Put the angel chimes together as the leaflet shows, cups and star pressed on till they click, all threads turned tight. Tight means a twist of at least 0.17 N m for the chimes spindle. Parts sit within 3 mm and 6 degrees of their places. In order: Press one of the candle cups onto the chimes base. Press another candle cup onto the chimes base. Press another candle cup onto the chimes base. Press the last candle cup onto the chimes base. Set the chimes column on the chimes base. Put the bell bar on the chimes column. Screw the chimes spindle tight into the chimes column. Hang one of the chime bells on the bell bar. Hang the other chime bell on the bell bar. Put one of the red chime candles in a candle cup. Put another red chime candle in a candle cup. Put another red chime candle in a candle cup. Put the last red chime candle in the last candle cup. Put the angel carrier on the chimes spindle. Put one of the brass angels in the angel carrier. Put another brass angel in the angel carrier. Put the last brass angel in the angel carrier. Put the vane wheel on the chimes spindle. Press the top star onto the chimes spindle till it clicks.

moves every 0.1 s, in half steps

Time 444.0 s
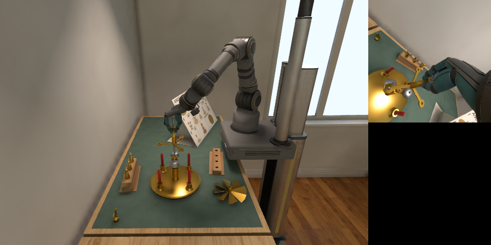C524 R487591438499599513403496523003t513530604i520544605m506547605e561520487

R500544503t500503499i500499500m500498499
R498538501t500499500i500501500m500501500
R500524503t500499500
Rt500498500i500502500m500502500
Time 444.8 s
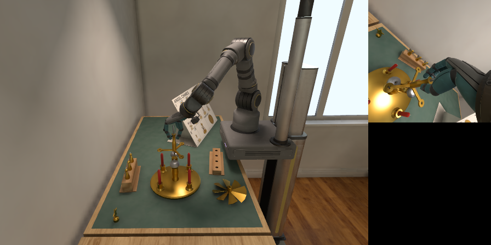C524 R487598438499599513403496523018t513523604i521553605m505555605e559520485

R498488501
R498470501
R498444501
R500418503
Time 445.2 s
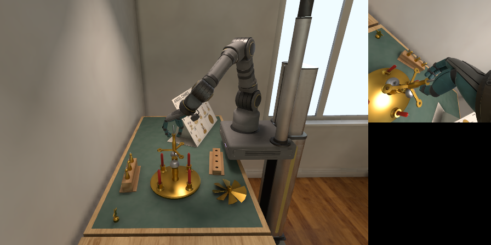C524 R487594438499599513403496523024t513521604i520558605m505558606e560520486

R486408501500494500500t500495501i500505500m500505500
R462416498497482500500
R431452492496468498500t500496500
R405502488494460499500
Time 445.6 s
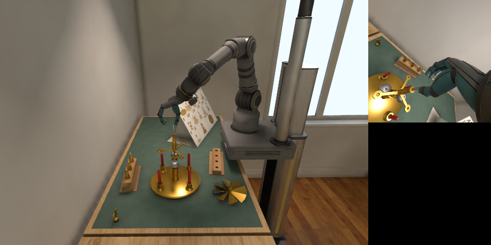C524 R483581437498599512401497516033t513517605i520562605m505562606e561519488

R391544483493456498500
R382568483492456499500
R380576482492454499500
R380578482492454499500
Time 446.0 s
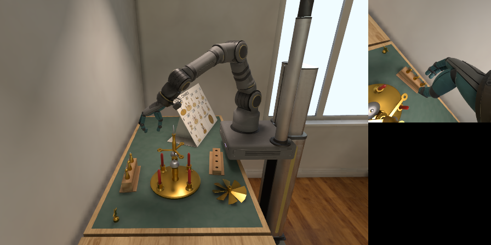C524 R465590434498600508400498491034t513516604i520562605m505563606e550524485

R382584483493454498500
R388590483493456498500
R402598487493456498500
R420604491493458498500
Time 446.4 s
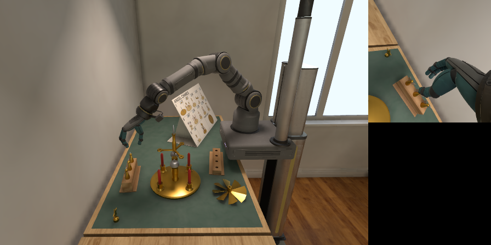C524 R446604431498600504406500466034t513516604i520562605m505563606e533536484

R444604494493462498500
R465598498495468497500
R482584500495474497500
R492566499496478498500
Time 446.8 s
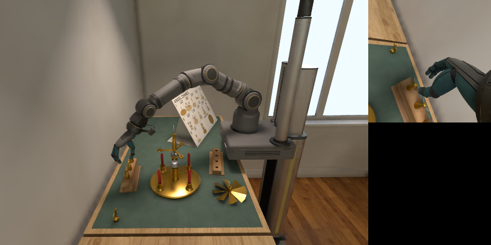C524 R439620430499600501414500448034t513516604i520562605m505563606e522549487

R497546500
R500524500497492500500
R501510502
hold
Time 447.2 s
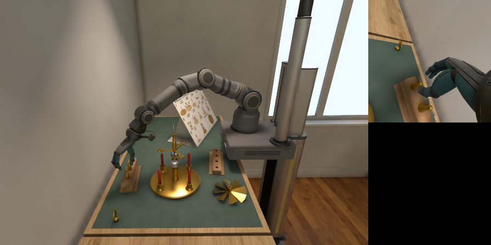C524 R438626430500600500418500443034t513516604i520562605m505563606e520553489

hold
hold
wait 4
R500518503
R501538504500498500500
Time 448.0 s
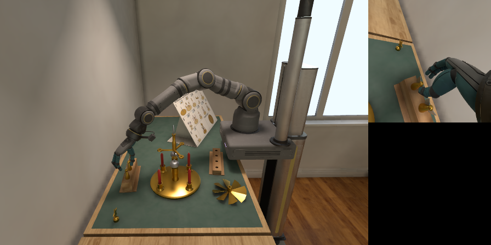C524 R438627430500600500418500443034t513516604i520562605m505563606e519553489

R501556504
R501558502t500503500i500497500m500497500
R501550502t500505500i500495500m500494500
R501538502i500495500
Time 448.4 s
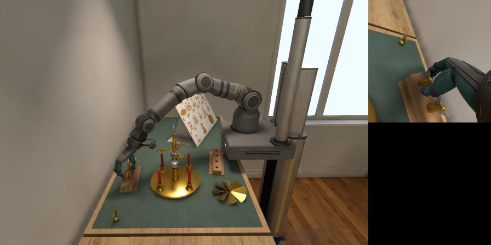C524 R438636430500600500418500442027t513519604i520559605m505559606e518557488

R501522502t500504500i500495500m500494500
Rt500504500i500495500m500494500
R500502500i500495500m500494500
Rt500504500i500494500m500494500
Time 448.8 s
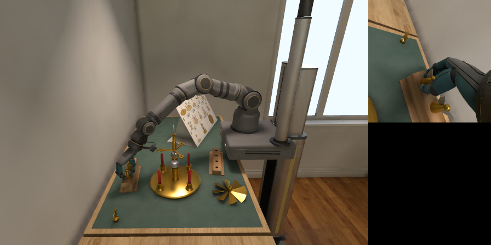C524 R438638430500600500418500442017t513523604i520553606m505553606e517559488

Rt500504500i500494500m500499499
Rt500499500
Rt500504499i500498499m500496498
Rt501508498i499497498m500494498
